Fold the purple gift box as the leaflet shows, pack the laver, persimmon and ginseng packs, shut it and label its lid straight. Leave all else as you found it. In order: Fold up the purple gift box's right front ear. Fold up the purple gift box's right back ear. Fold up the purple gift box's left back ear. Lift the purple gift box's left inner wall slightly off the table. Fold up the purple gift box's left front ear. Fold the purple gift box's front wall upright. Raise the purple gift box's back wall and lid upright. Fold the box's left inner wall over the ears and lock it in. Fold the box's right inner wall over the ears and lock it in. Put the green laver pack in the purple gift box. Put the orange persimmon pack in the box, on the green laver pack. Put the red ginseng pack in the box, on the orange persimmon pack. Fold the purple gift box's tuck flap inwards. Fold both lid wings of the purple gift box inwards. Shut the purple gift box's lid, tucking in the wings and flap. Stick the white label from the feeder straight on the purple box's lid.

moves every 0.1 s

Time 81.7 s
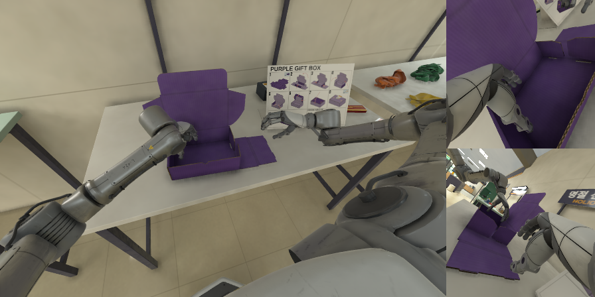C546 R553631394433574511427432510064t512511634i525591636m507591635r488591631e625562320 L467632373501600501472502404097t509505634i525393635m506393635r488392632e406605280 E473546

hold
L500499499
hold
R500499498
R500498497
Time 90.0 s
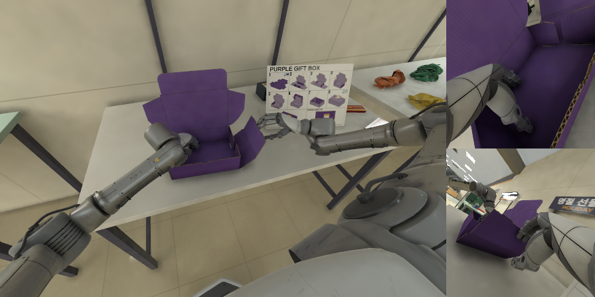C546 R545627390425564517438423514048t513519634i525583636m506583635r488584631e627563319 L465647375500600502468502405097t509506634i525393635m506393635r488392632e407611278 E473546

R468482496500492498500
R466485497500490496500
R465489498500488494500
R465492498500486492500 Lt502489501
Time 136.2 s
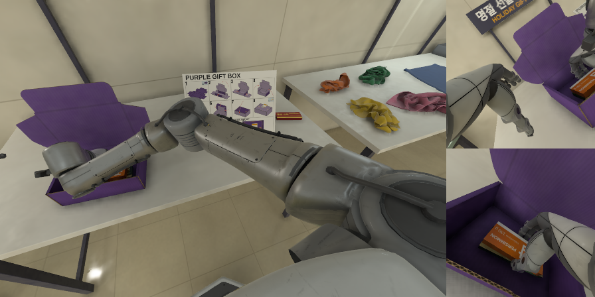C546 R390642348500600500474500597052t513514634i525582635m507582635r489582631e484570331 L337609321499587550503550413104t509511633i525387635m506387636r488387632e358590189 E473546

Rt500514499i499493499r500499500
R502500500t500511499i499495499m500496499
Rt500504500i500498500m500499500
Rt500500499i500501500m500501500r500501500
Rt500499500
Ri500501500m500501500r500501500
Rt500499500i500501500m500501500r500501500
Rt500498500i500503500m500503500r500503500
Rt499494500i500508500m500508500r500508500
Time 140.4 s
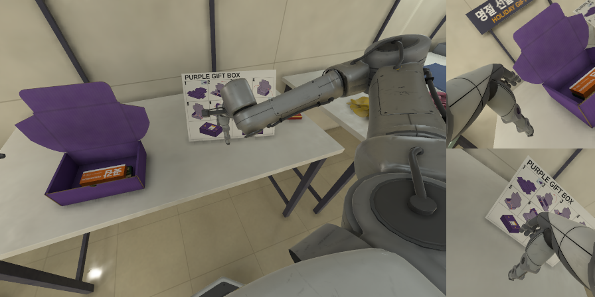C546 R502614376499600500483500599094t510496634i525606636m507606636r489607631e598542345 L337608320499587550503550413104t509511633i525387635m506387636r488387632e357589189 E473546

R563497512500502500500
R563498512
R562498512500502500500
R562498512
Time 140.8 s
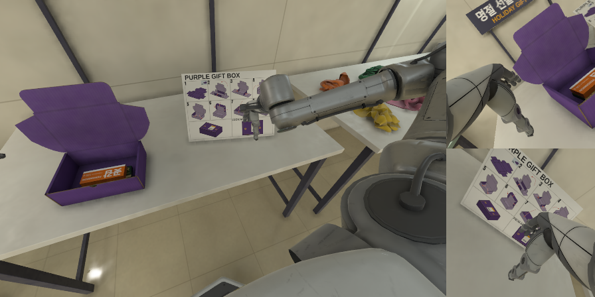C546 R529613381500600500485500599094t510496634i525606636m507606636r489607631e618536328 L337608321499587550503550414104t509511633i525387635m506387636r488387632e357589189 E473546

R562498513500502500500
R561498515
R560499517500502500500
R558499521500502499500
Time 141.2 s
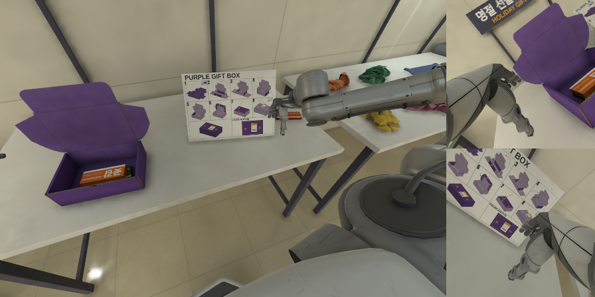C546 R555613387499600500487500599094t510496634i525606636m507606636r489607631e628529312 L337608321499587550503550414104t509511633i525387635m506387636r488387632e356589189 E473546

R556499525500502499500
R554499528500502500500
R552500531500502500500
R548501535501503500500
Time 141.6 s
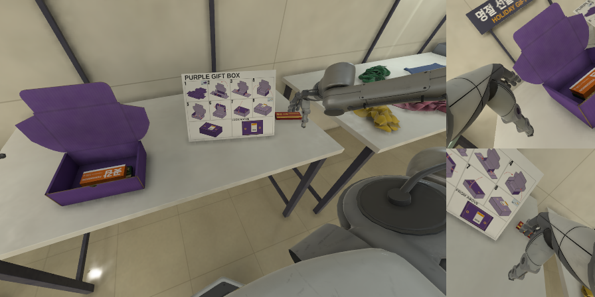C546 R579613398500600499490501600094t510496634i525606636m507606636r489607631e630527307 L336608321499587550503550413104t509511633i525387635m506387636r488387632e356590189 E473546

R540504539
R531508543501502499500
R520512547501502499500e482515534
R510515550501503499500
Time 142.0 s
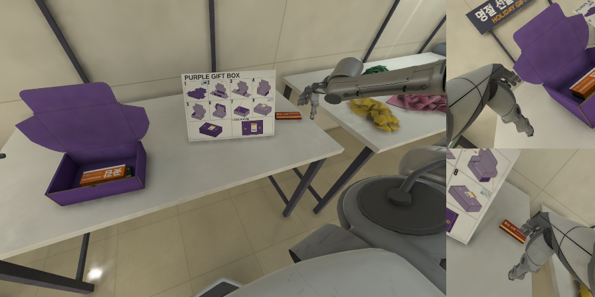C546 R595616416499600499493501600094t510496634i525606636m507606636r489607631e626532316 L336608321499587550503550413104t509511633i525387635m506387636r488387632e356590189 E473546

R499517553501503499500
R493522554
R489523556501502499500
R489522553501502499500
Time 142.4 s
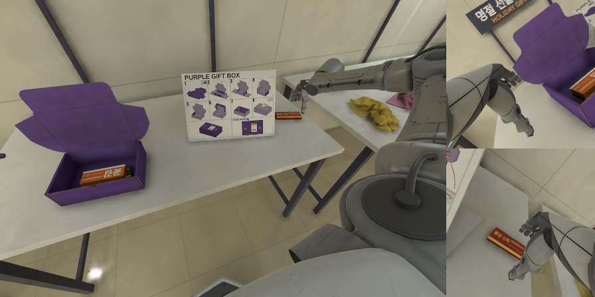C546 R595625442499600499497501600094t510496634i525606636m507606636r489607631e611543335 L337608321499587550503550413104t509511633i525387635m506387636r488387632e356589189 E473546

R492514533501502499500
R495504511
hold
R499498498
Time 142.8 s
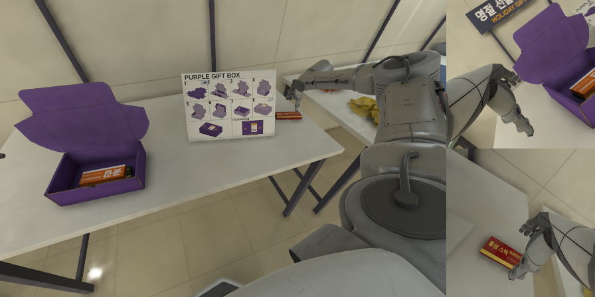C546 R593629450500600500498500600094t510496634i525606636m507606636r489607631e604549341 L337608320499587550503550413104t509511633i525387635m506387636r488387632e357589188 E473546

hold
R498503500t500501500i500499500m500499500r500498500
R499514499t501504500i500496500m500495500r499495500
R499526497
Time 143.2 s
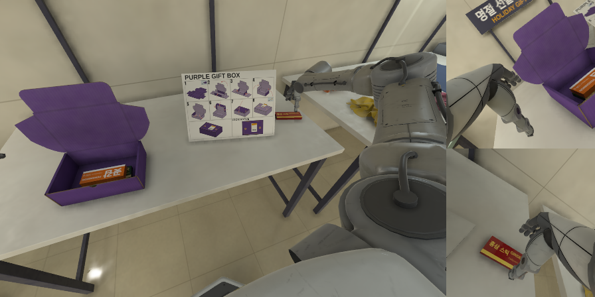C546 R593632451500600500498500600091t510498634i525604636m507604635r489604631e603551342 L337608320499587550503550413104t509511633i525387635m506387636r488387632e357589188 E473546

R499529497500499500500t501504500i500496500m500495500r500495500
R498528498t501504500i500496500m500495500r500495500
R499524499t501504500i500496500m500495500r500495500
R499521499t501504500i500496500m500495500r500495500e489514506
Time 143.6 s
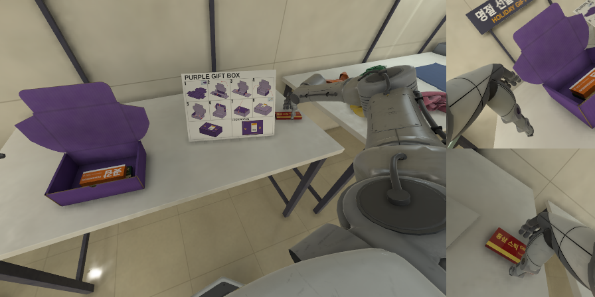C546 R592644450500600500497500600079t511503634i525599636m507597635r489598631e600558344 L337608320499587550503550413104t509511633i525387635m506387636r488387632e356589188 E473546

R500511499t501504500i500496500m500495500r500495500
Rt501504500i500496500m500495500r500495500
R500500498t501504500i500496500m500495500r500495500
Rt501505500i500496500m500495500r500495500
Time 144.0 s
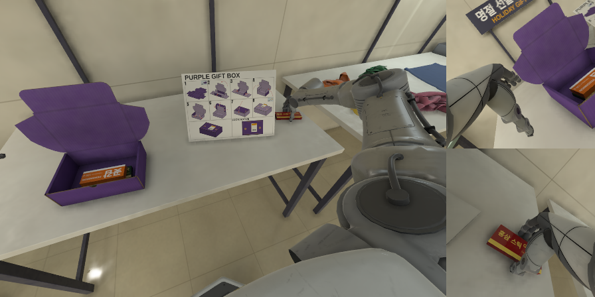C546 R592647451500600500497500600069t512508634i525594636m507592635r489591631e599560345 L337608320499587550503550413104t509511633i525387635m506387636r488387632e357589188 E473546

Rt501505500i500496500m500495500r500495500
Rt501505500i500496500m500495500r500495500
Rt501505500i500496500m500495500r500495500
Rt501504500i500496500m500495500r500495500
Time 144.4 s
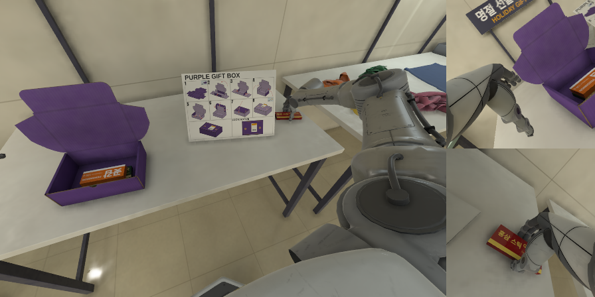C546 R592647451500600500497500600058t513514634i525590636m507587635r489585631e599560345 L337608320499587550503550413104t509511633i525387635m506387636r488387632e357589188 E473546

Rt501504500i500495500m500495500r500495500
Rt500499500i500495500m500495500r500499500
Ri500495500m500499500r500501500
Ri500495500m500501500
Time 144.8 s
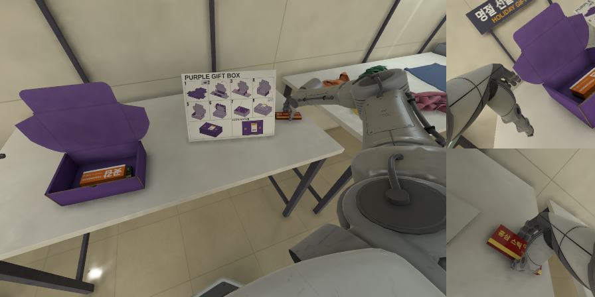C546 R592647451500600500497500600054t513514634i525586636m507583635r489582631e599560345 L337608320499587550503550413104t509511633i525387635m506387636r488387632e357589188 E473546

Ri500495500
Ri500494500
Ri500494500
Rt500502500i500498500
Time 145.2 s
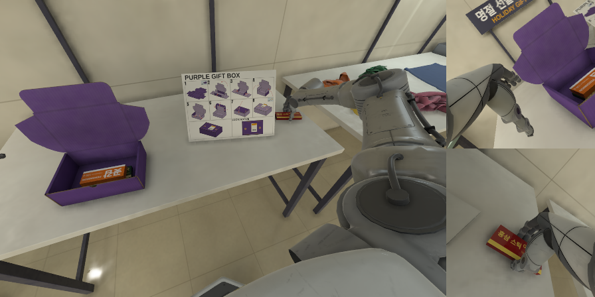C546 R592647451500600500497500600053t513514634i525582636m507584635r489584631e599560345 L337608320499587550503550413104t509511633i525387635m506387636r488387632e357589188 E473546

R500496498t501508500i499497499m500498500r500499500
R500479498t501513499i499494499m500497499
R500459498t501514498i499492498m500496499r500498500
R500449496t500513498
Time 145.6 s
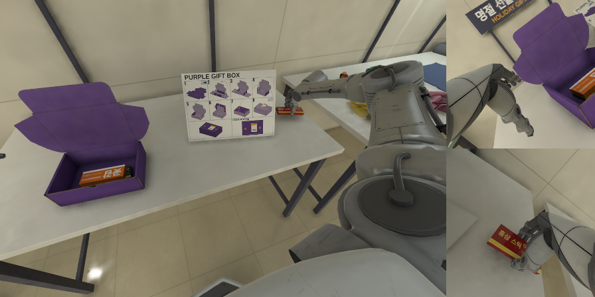C546 R593639450500600500498500600050t513517634i525582636m507583635r489583631e601554343 L337608320499587550503550413104t509511633i525387635m506387636r488387632e356589188 E473546

R500450493t501513498i499490498m500495499r500498500
R502457483t500513499
R505465470500499500500t500513498e526470477
R508475455500498500500t500514498r500498500
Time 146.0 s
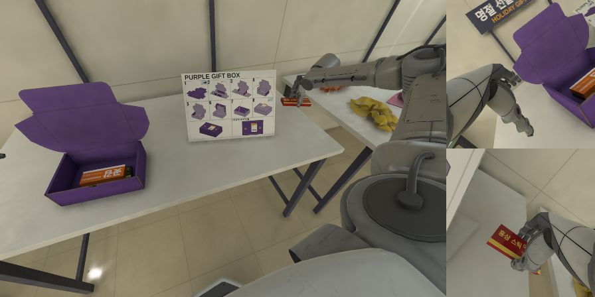C546 R594620441501600501497499600049t513516634i525581635m507582635r489582632e611542335 L337608320499587550503550413104t509511633i525387635m506387636r488387632e357589188 E473546

R509482444500498500500t500514498i500492499m500497499
R505487440499498500500t500514498
R497489442499497501500t500514498
R486492446499497501500t500514498r500498499
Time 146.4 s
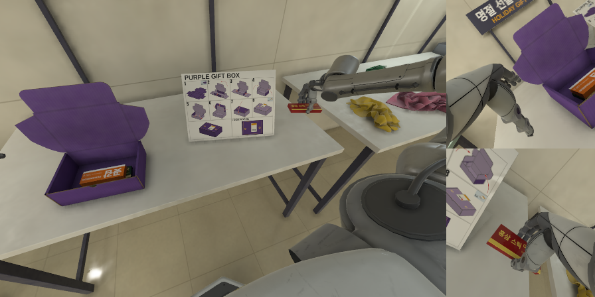C546 R595615421501600501494499600049t513516634i525581635m507582635r489582632e625532317 L336608321499587550503550413104t509511633i525387635m506387636r488387632e356589189 E473546

R476494451t500514498
R465496456498498501500t500514498
R456498459499497501500t500514498
R450499463499497500500t500514498r500499500
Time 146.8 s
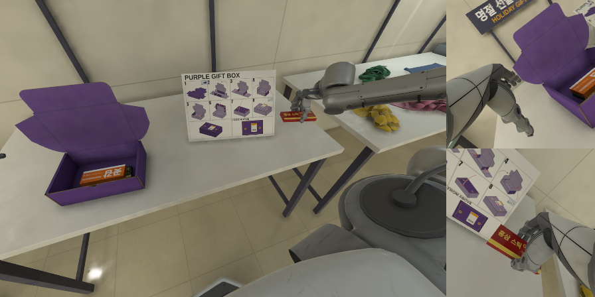C546 R579613400501600501490499600049t513516634i525581635m507582635r489582631e630528308 L336608321499587550503550413104t509511633i525387635m506387636r488387632e356589189 E473546

R446500466t500514498
R444500470499498501500t500514498
R443501474499498501500t500514498
R441501478499498501500t500514498e482510531
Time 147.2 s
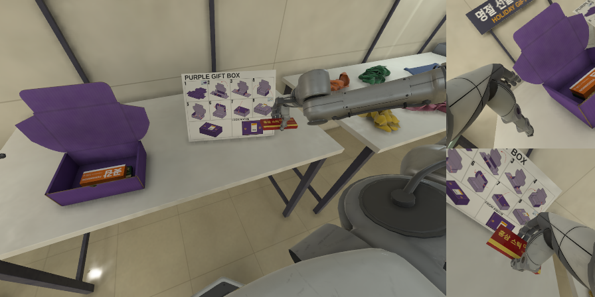C546 R555613388500600500488500599049t513516634i525581635m507582635r489582631e627530313 L336608321499587550503550413104t509511633i525387635m506387636r488387632e356590189 E473546

R440501482499498500500t500514498
R438500485500498500500t500514498
R438500486500498500500t500514498
R438500486499498501500t500514498
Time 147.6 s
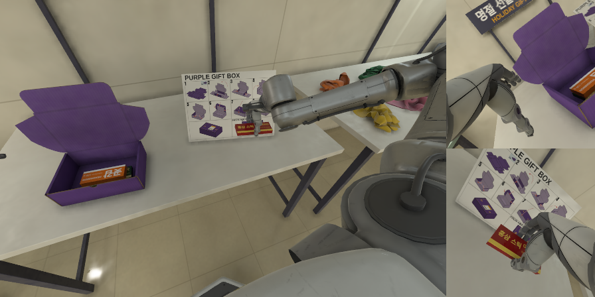C546 R532614383501600500486500599049t513516634i525581635m507582635r489582631e616536329 L337609321499587550503550413104t509511633i525387635m506387636r488387632e357590189 E473546

R438500486499498501500t500514498e457514540
R439501486500498500500t499514498e451512539
R439501486500498500500t499514498e447512536
R439500486500498500500t499514498e444513532
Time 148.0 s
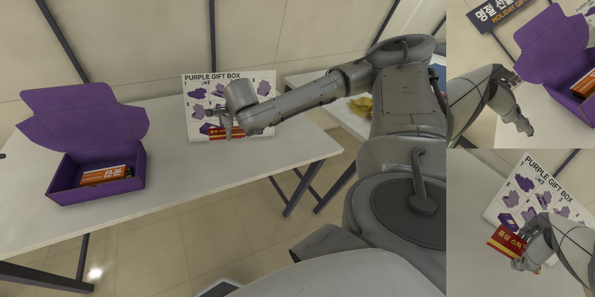C546 R502615377501600499483501599049t513516634i525581635m507582635r489582631e596542346 L337608321499587550503550413104t509511633i525387635m506387636r488387632e357589189 E473546

R440500485t499514498m500497500e442512528
R440500485501498501500t499514498e439510523
R439500485501498501500t499514498
R440501484t499514498
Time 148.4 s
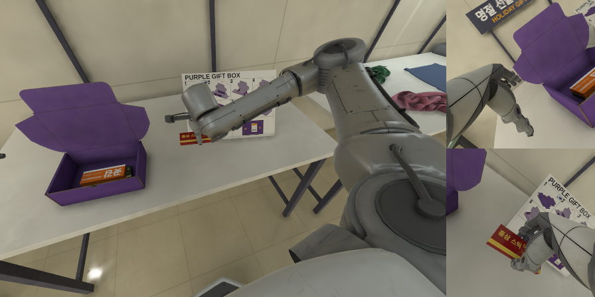C546 R475615371501600500481500598049t513516634i525581635m507582635r489582631e571546356 L337608320499587550503550413104t509511633i525387635m506387636r488387632e357589188 E473546

R440500484500498500500t499514498e435508509
R440500484t499514498e437505505
R440499484500498501500t499514498e438507500
R441499484t499514498e439506496
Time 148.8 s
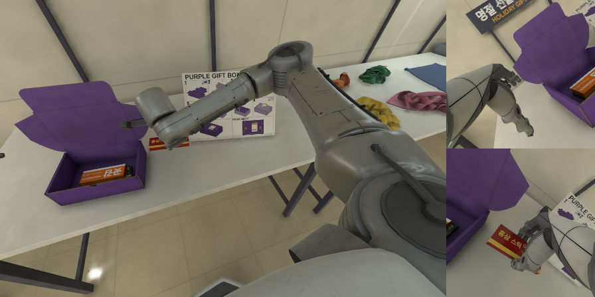C546 R452615365501600500479501598049t513516634i525581635m507582635r489582631e544548358 L337608320499587550503550413104t509511633i525387635m506387636r488387632e357589188 E473546

R441499483t499514498e439506492
R441499483501498501500t499514498e441505489
R441501483t499514498e442508485
R441499484t499514498e442506480
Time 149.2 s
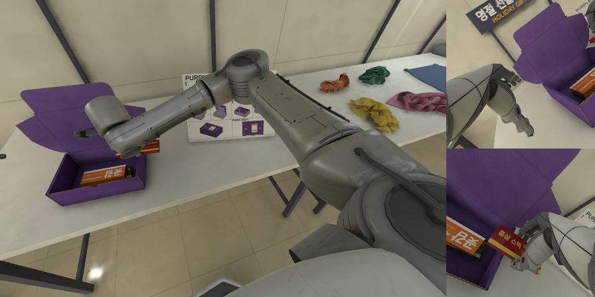C546 R423616357501600500477501597049t513516634i525581635m507582635r489582631e519551354 L337609320499587550503550413104t509511633i525387635m506387636r488387632e357589188 E473546

R441500484500499501500t499514498e442506476
R441499484500498501500t499514498e444504471
R443500484t499514498m500496499
R451507486501499502500t499514498
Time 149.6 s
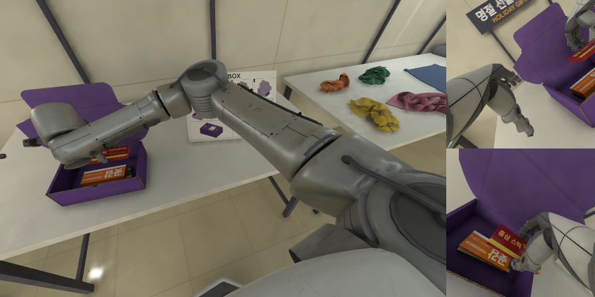C546 R400617351502600499475501597049t513516634i525581635m507582635r489582631e495553342 L337609320499587550503550413104t509511633i525387635m506387636r488387632e358590189 E473546

R462516489501499502500t499514498
R478529495t499514498
R492538499t499514498e489525487
R501535502t499514498e495521493
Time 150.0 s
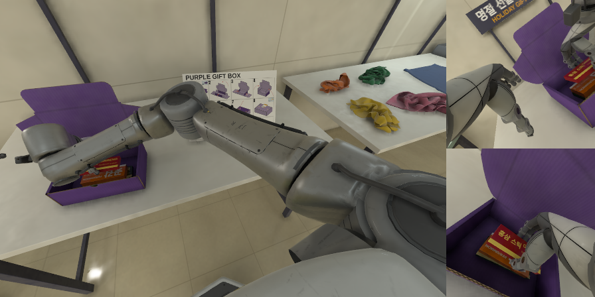C546 R389630348501600500474501597049t513516634i525581635m507582635r489582631e484561332 L337608321499587550503550413104t509511633i525387635m506387636r488387632e358589189 E473546

R503525502t499514498
R503518501t499514498
R502515499t499514498
R502508499t499514498
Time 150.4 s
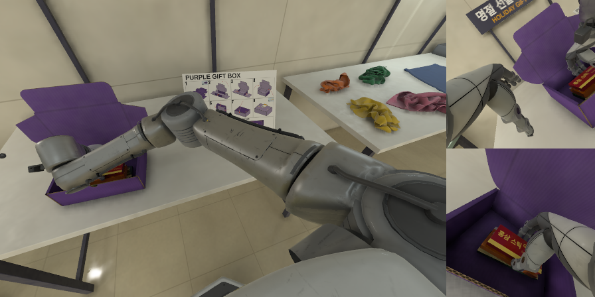C546 R389638349500600500474500597049t513516634i525581635m507582635r489582631e484567331 L337608321499587550503550413104t509511633i525387635m506387636r488387632e358590189 E473546

R502503500t499514498
Rt498514498
Rt498514498
R501499500t498514498
Rt498514498
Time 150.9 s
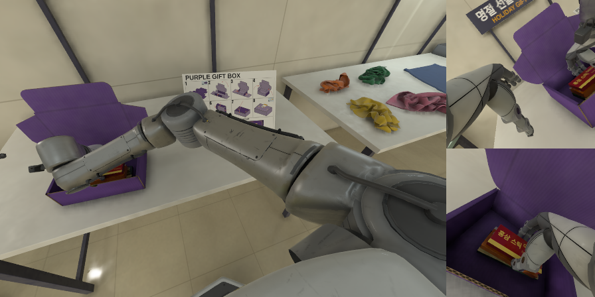C546 R388638349500600500475500597049t513516634i525581635m507582635r489582631e483567331 L337609321499587550503550413104t509511633i525387635m506387636r488387632e357590189 E473546

Rt498514498
Rt498514498
Rt498514498
R502499499t498514498
Rt498514498
R501499500t498514498
Rt498514498r501498500
Rt499510499i499494500m499497500
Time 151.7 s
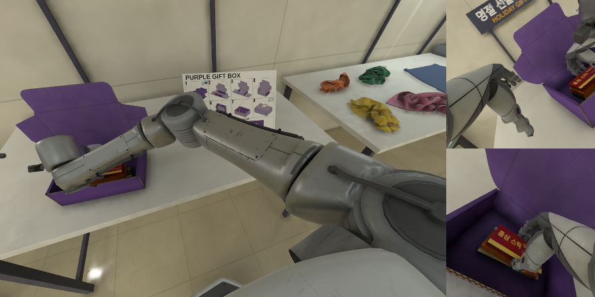C546 R388637349500600500474500597050t513516634i525581636m507582635r489582631e484567331 L337608321499587550503550413104t509511633i525387635m506387636r488387632e358590189 E473546

Rt499504500i500498500m500499500r500499500
Rt500499500i500501500m500501500r499500500
Rr499501500
Ri500501500m500501500r500502500
Rt500499500i500501500m500501500r500502500
Rt500498500i500503500m500503500r500504500
Rt499494500i500508500m500507500r500508500
Rt499492500i500511500m500510500r500510500
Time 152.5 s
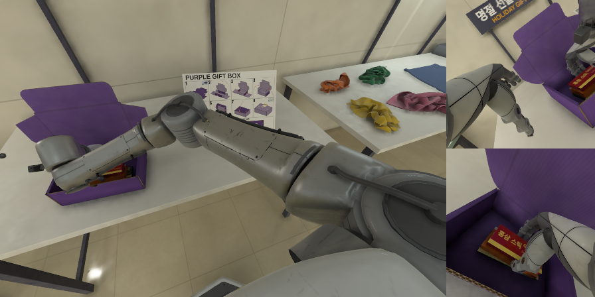C546 R389638349500600500474500597059t512512634i525587636m507587635r488588631e484567331 L337608321499587550503550413104t509511633i525387635m506387636r488387632e358590189 E473546

Rt498491500i500511500m500511500r500511500
Rt498490500i499511500m500511500r500511500
Rt499494500m500508500
hold
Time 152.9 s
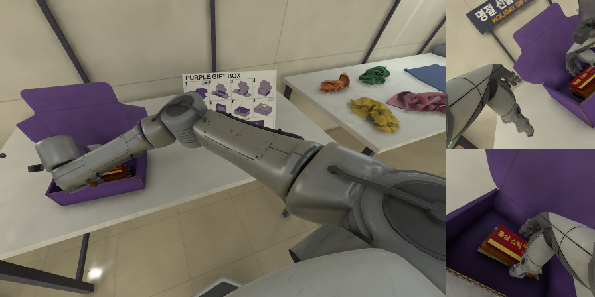C546 R389638349500600500474500597085t510500634i525601636m507600635r488601632e484567331 L337608321499587550503550413104t509511633i525387635m506387636r488387632e358590189 E473546

hold
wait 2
R502496499
R502480499
R504463500
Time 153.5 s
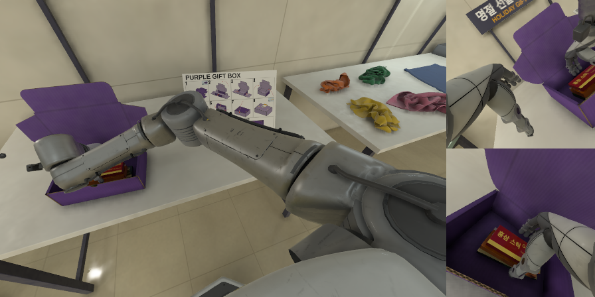C546 R389634349500600500474500597086t510500634i525602636m507602635r488602632e484565332 L337609321499587550503550413104t509511633i525387635m506387636r488387632e358590189 E473546

R508457501
R515459503502500500500e510474512 L505496501
R530466506509500502500e524477521 L519484513502497501500
R546474509515500504500e536482528 L535471525505495501500
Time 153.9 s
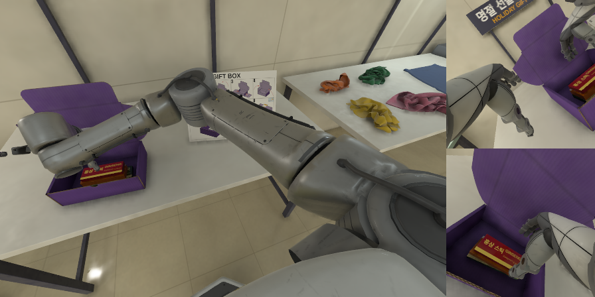C546 R393619350499600503474497597086t510500634i525602636m507602635r488602632e491555339 L339608321499586550503550414104t509511633i525388635m506387636r488387632e358592191 E473546

R557481512518500505500e542487530 L545464532506494501500
R562485513518500504500e544490527 L546463532506494501500
R562488512518500504500e543493522 L544464531506493501500
R562488512519500504500e543494519 L543465530506493501500
